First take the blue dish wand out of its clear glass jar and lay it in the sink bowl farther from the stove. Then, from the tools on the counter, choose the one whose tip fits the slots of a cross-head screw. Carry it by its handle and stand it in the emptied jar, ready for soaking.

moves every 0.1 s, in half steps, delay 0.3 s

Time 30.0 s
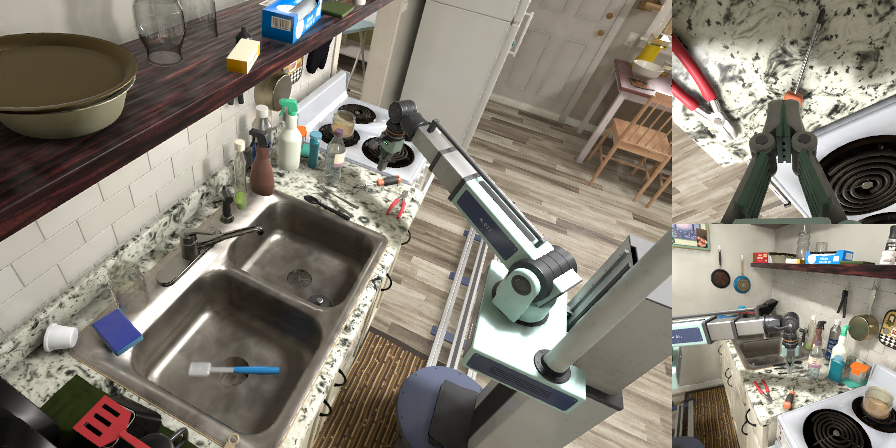C543 R571711554492600503436493576000e589660532

R556534555483530511540
R556534555483528511540
R545528545488524510540
R534520532491518508540
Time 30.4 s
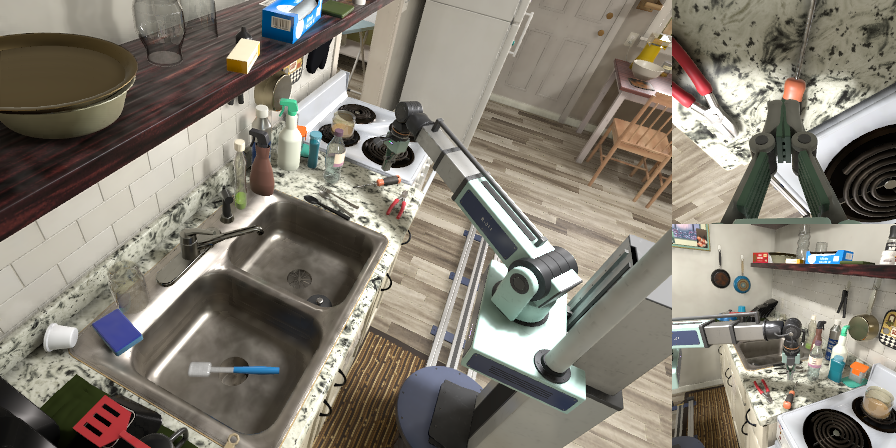C543 R578715560488599497445496584000e595663538

R520512517495510504526
hold
hold
hold
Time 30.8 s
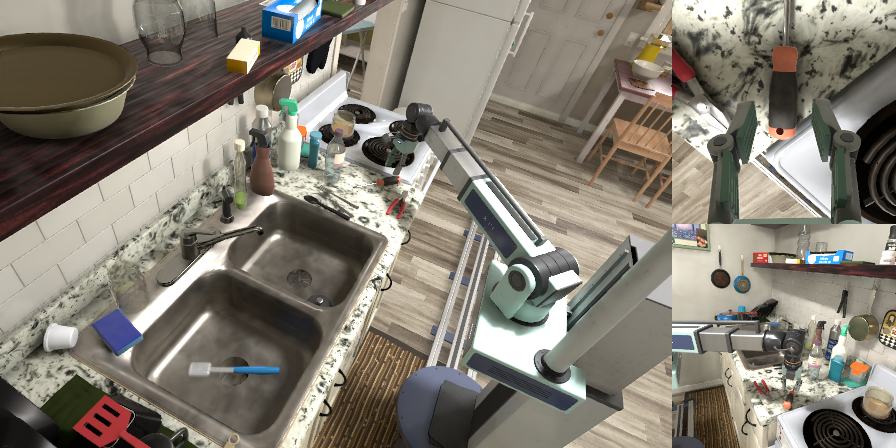C543 R585720567481598491458500591054e606668550

R500512500500502500500
R500526497500504500500
R500544497500508500500
R500552497500508500500
R502554499
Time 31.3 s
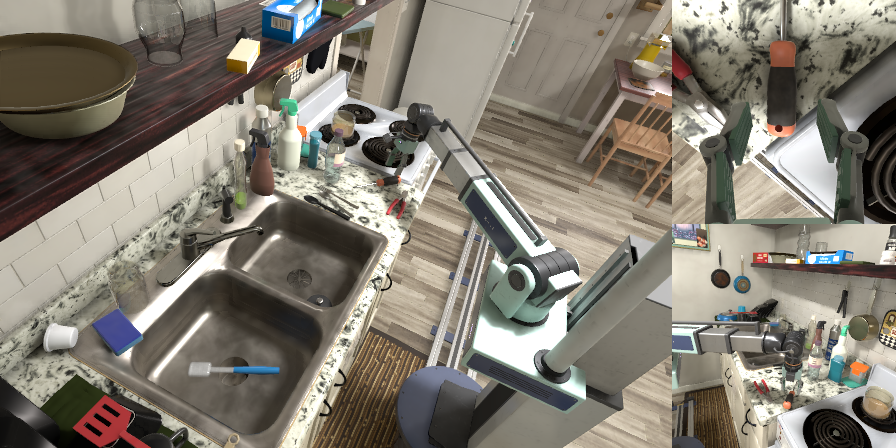C543 R586721568481598491458500591054e606669550

R500548500500504500500
R500542500
R500532500
R500520500
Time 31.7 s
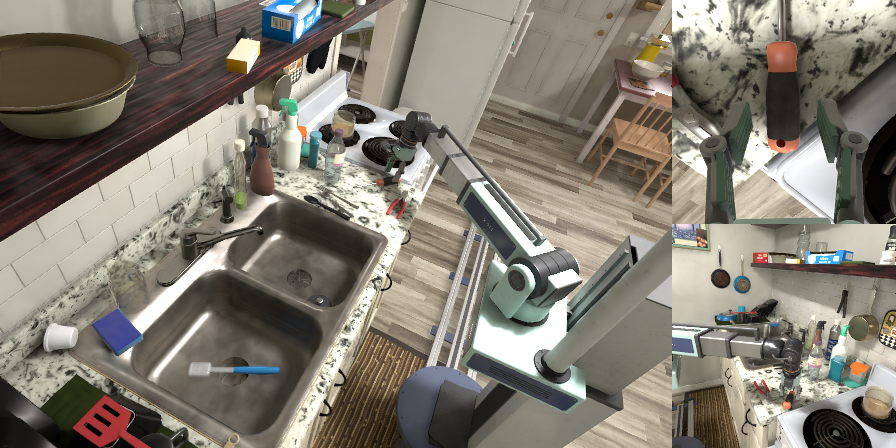C543 R586729567481598492462500593054e607675549

hold
hold
R500500500500500500460
R500500500500500500460
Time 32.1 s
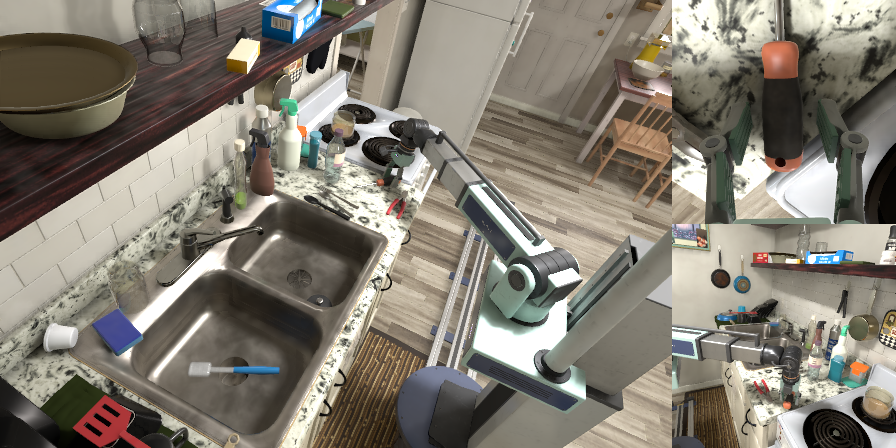C543 R586735567481598492463500593054e607681549

R500500500500500500460
R500500500500500500460
R500500500500500500467
hold
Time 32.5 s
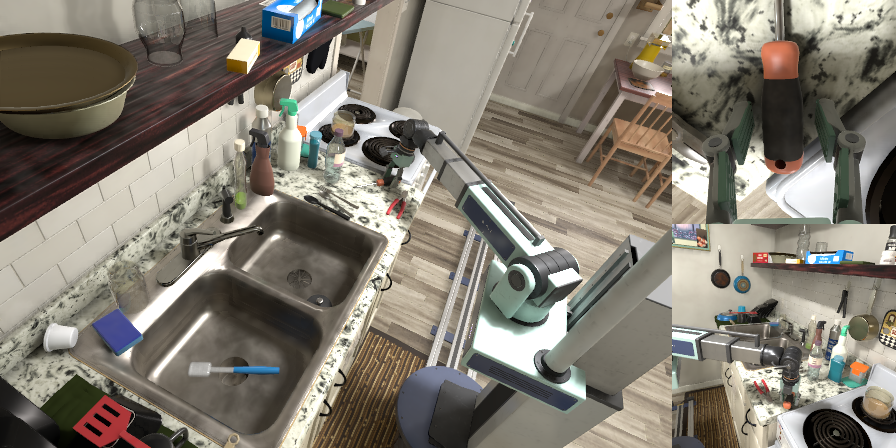C543 R586735567481598492463500593043e607681549

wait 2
R500482500502496499500
R499460498502492496500
R494428492505484493500
R484406484508476491500
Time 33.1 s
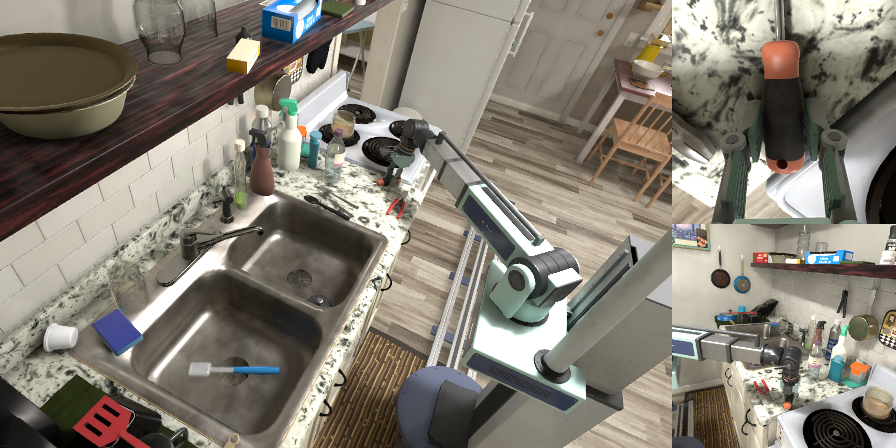C543 R586735567481598492463500593032e607681549

R464404462512466490500
R444416445517460489500
R426436426518458490500
R417450418519458492500
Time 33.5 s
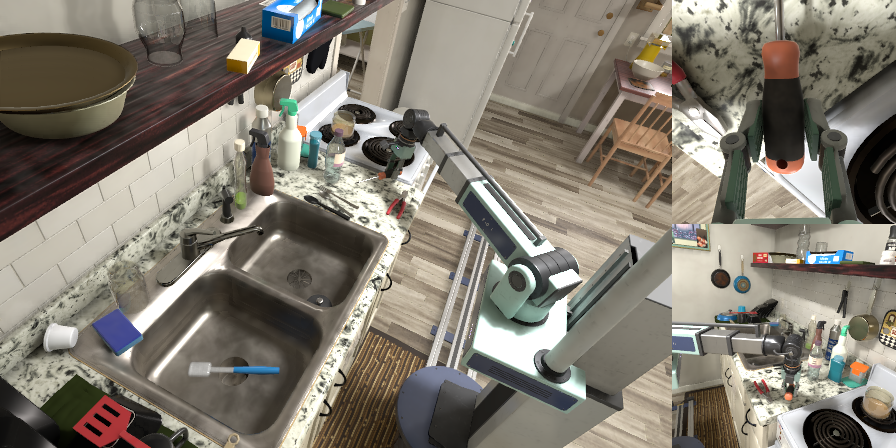C543 R584723566485599494453499588032e604672548

R413458414519458492500
R413462414521456491500
R412462412521456491500
R412462412521456491500
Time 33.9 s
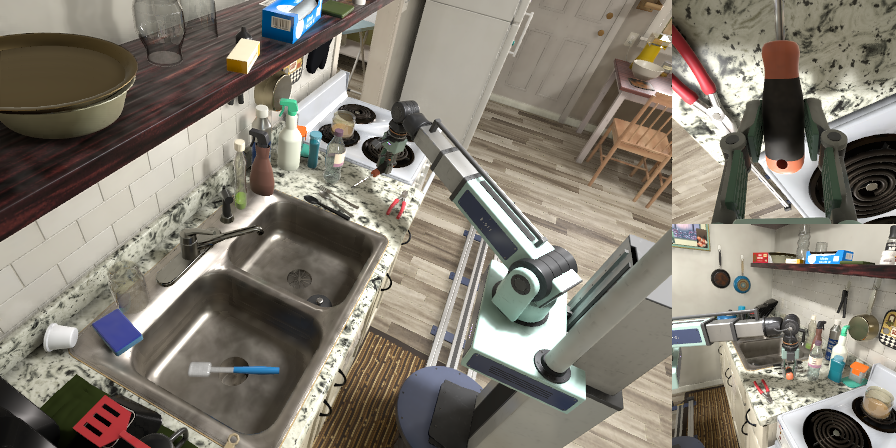C543 R570711552493600503430493571032e588659529

R412460412521458493500
R413462414521458493500
R413462414519458492500
R410462413519456492500
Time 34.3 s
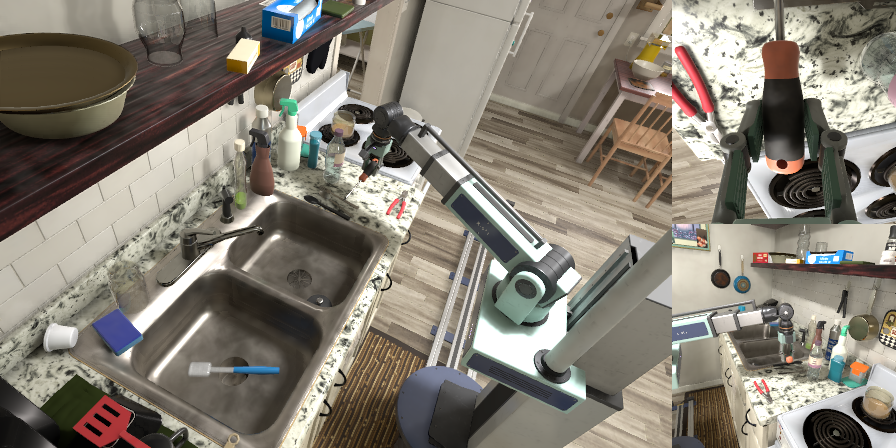C543 R555704537496599515414489550032e574654511

R410462413519456492500
R410462413519456492500
R412460412521458493500
R409460412521458493500
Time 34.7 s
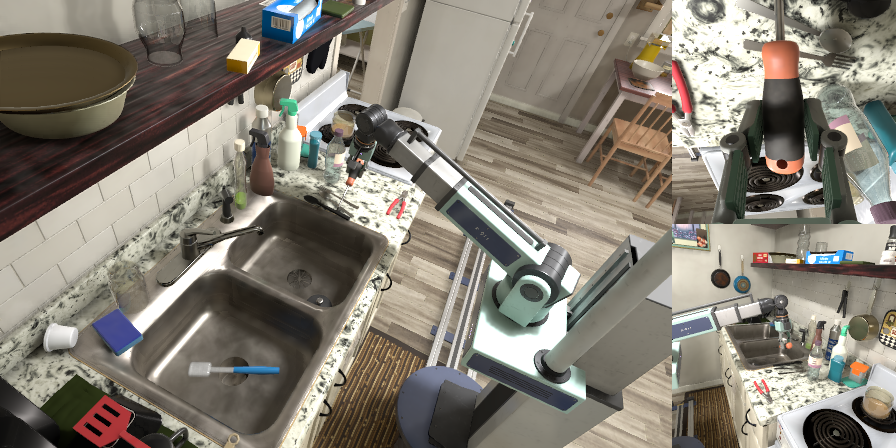C543 R541698523496597525405489528032e564651497

R408462410520456496500
R408462410522456498500
R406462409521456501500
R405462407520456502500
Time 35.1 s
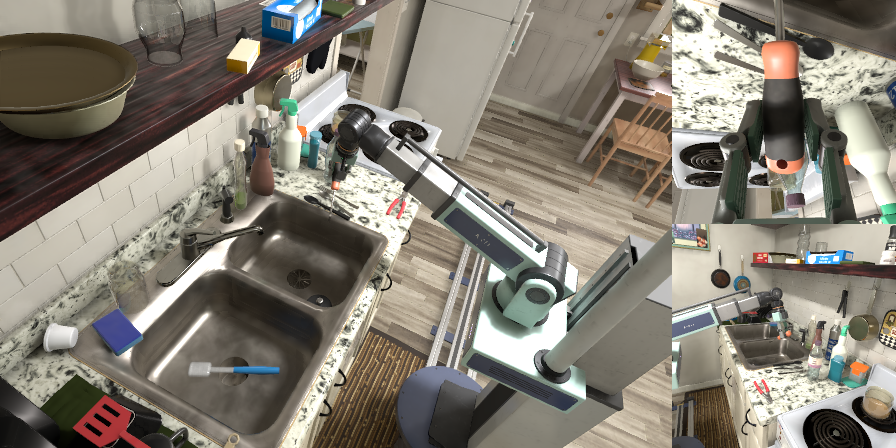C543 R524691506492593537400492498032e549646475

R405464407518456506500
R405464407518456509500
R405464407517456512500
R405466407517456512500
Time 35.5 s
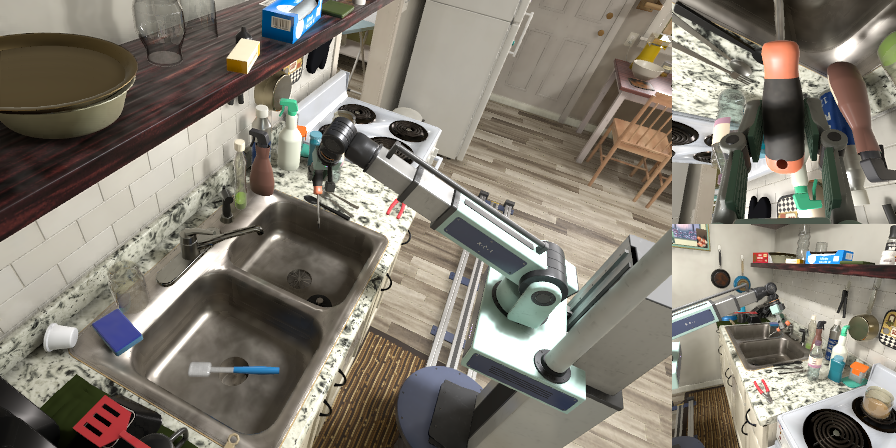C543 R509685493483588544404494474032e543644462

R404468408516456513500
R406468409514456517500
R406468409512456518500
R408468407514456520500
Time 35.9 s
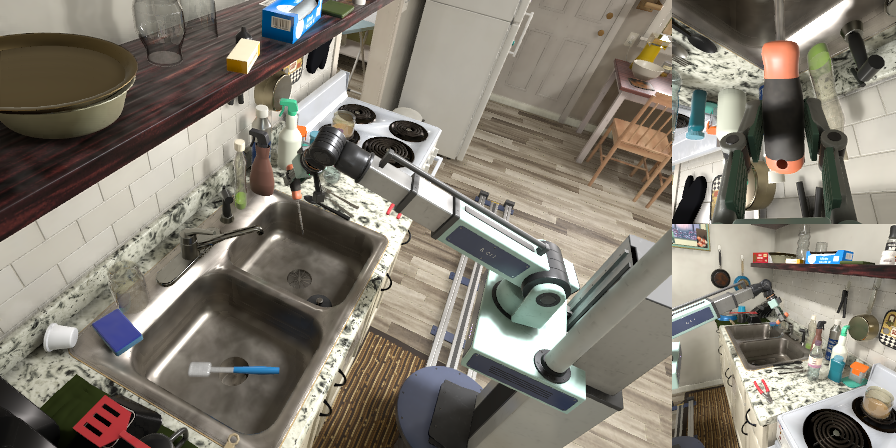C543 R493679477466582546414493450032e536641447

R406468409514456520500
R406468409512456518500
R408468407512456518500
R408468407512456518500
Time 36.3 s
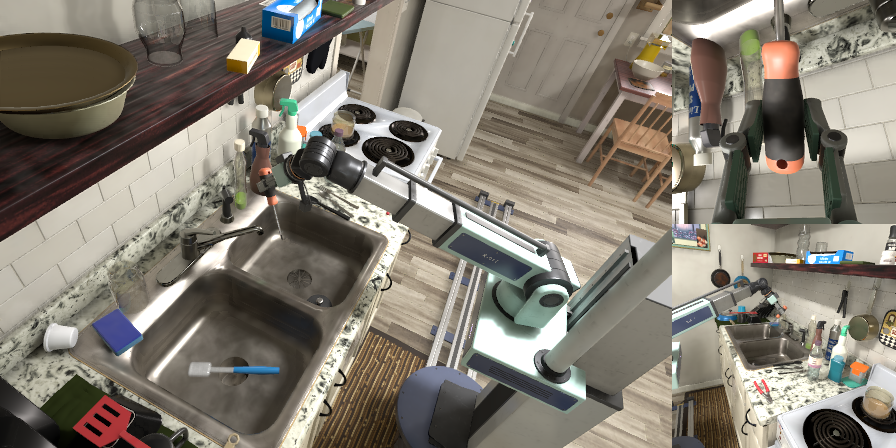C543 R477674461446573541431490428032e531640436

R408468407514456520500
R406468409514456520500
R402468410511456520500
R396470409511456520500
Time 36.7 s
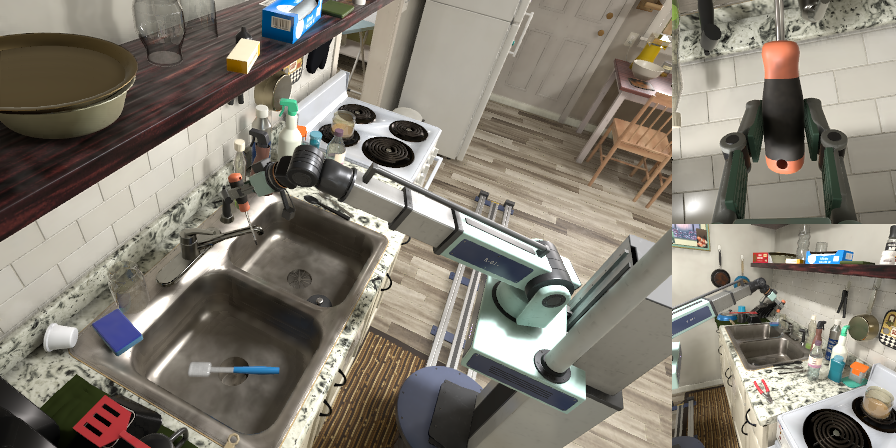C543 R458668443428563529456490411032e523640425

R390474412508458519500
R387478417507460518500
R381482425504462517500
R377486430503466516500
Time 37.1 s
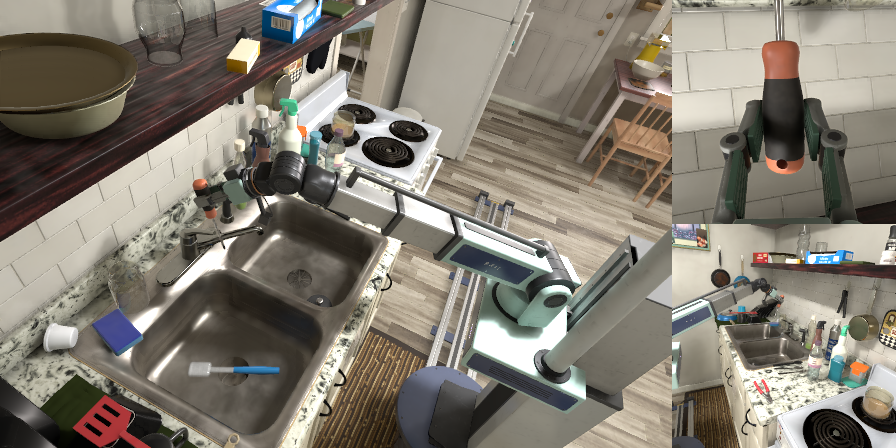C543 R441662427416552513481494402032e513640420

R371490438500468516500
R370496447497472513500
R375500458496476511500
R387502467494480508500
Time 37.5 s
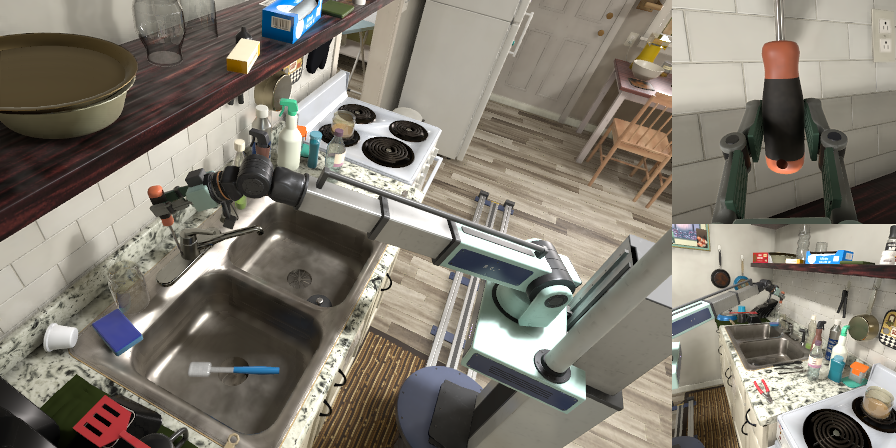C543 R420660414410544495503495400032e495642417

R411504477494486505500
R434504487495490504500
R464502494
R485500497498498501500
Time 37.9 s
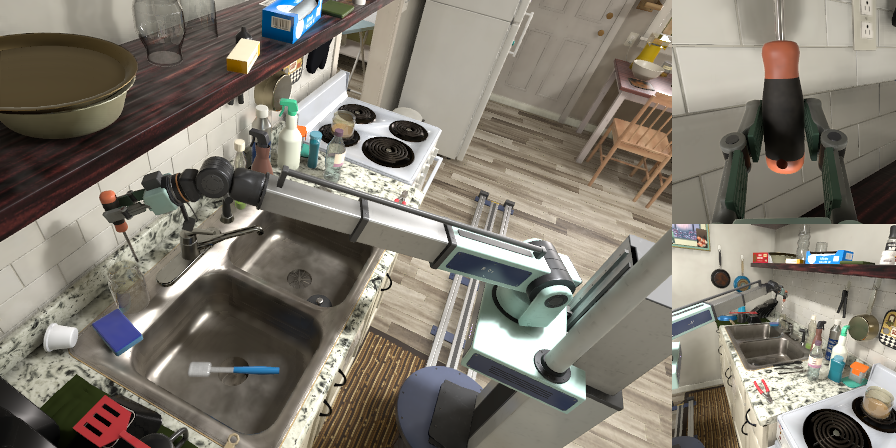C543 R402660408409539484515493401032e480643418

R497500500
hold
hold
hold
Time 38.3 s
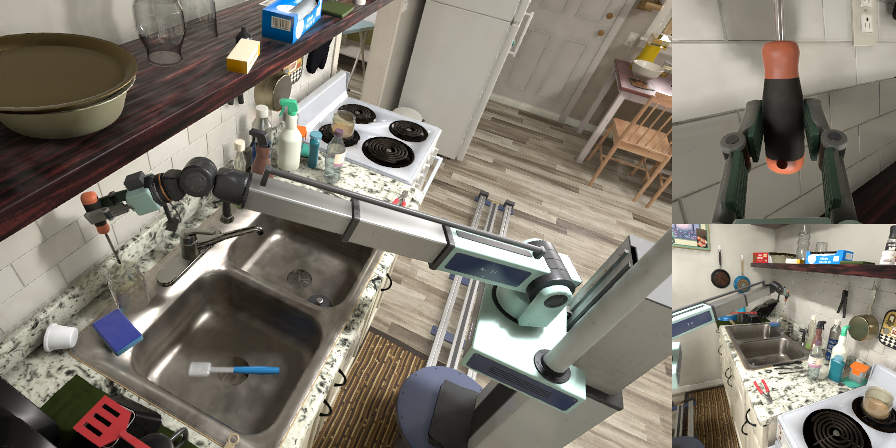C543 R395660407409537480518492402032e471645418

R500516500
R502536499
R502562499
R503580497
R504592499
R504600499
